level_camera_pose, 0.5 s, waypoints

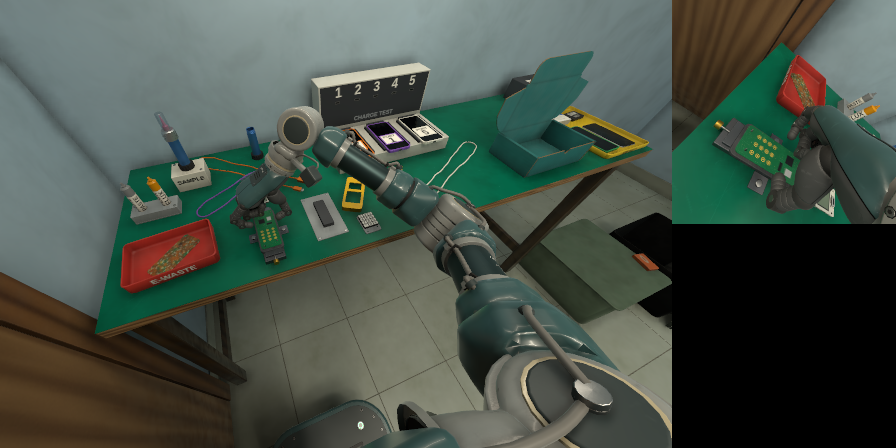R -155 420 357, -2 100 -1, -92 -2 -39, 30, tips 16 16 107, 16 78 108, 7 43 74, -10 40 66, -22 39 59. Camera 454, 0 76 65, 100 0 0
R461605339498600499408498461030t500500500i500500500m500500500r500500500l500500500

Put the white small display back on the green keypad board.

R451605365499600500407499464030t501500500m500500499
